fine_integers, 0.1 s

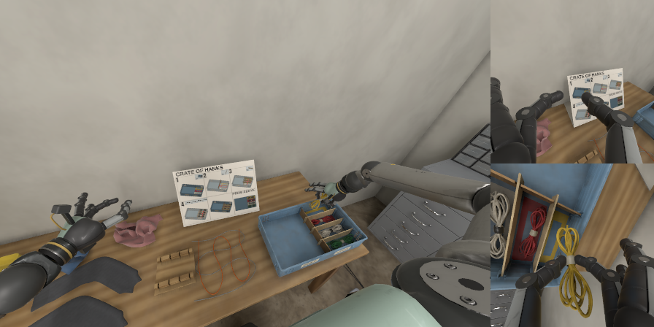R 505 -572 139, 38 10 -92, 82 41 39, 10, tips 0 -17 145, 23 79 144, 0 10 146, -23 80 144. L 555 236 399, 85 -48 -21, -49 -87 0, 28, tips 0 24 145, 23 -103 129, 0 -22 147, -23 -102 129. Base. Camera 134 -29 817, 72 -25 -64, -33 -94 0
50506,-57196,13907,15085,23982,4317,975,0,-1731,14487,2303,7899,14419,0,1014,14612,-2303,7969,14443,55524,23559,39864,21479,-5566,17406,2770,0,2376,14511,2303,-10280,12863,0,-2163,14661,-2303,-10221,12936,0,0,0

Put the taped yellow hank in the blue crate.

50428,-57233,11562,15065,23977,4312,29,0,-1201,14285,2303,7933,14403,0,284,14303,-2303,7940,14460,55539,23529,39865,21466,-5557,17412,2766,0,2415,14508,2303,-10287,12856,0,-2150,14660,-2303,-10226,12930,10,-10,-1
